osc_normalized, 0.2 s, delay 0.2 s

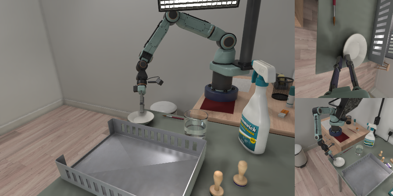R 462 95 28, 19 55 -81, 26 77 59, 10. Camera 632 846 412, -23 -89 -39, -96 27 -5

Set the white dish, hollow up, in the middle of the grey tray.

[0.000, 0.000, 0.167, 0.000, 0.000, 0.000, 1.00]
